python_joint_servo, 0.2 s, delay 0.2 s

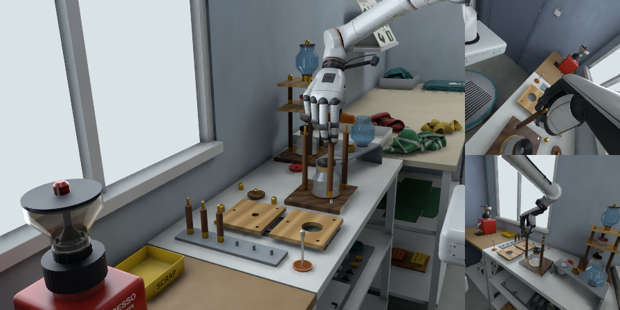R joints 26 20 97 0 103 -162, 519 -102 234, 1 1 -100, -9 100 1, 7, tips 22 52 176, 33 81 178, 9 79 178, -14 60 80, -31 60 73. Torso joints 531. Base. Camera 121 1099 593, 50 -81 -31, -86 -51 -5
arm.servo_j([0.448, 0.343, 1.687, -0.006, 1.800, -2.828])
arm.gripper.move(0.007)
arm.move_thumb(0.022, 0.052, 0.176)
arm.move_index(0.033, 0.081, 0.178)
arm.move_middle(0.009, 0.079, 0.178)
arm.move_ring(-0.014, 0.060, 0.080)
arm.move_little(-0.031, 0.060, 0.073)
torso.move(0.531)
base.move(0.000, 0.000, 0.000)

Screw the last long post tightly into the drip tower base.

arm.servo_j([0.444, 0.343, 1.689, -0.009, 1.790, -2.820])
arm.gripper.move(0.000)
arm.move_thumb(0.023, 0.068, 0.171)
arm.move_index(0.032, 0.072, 0.175)
arm.move_middle(0.009, 0.071, 0.174)
arm.move_ring(-0.015, 0.060, 0.079)
arm.move_little(-0.031, 0.060, 0.072)
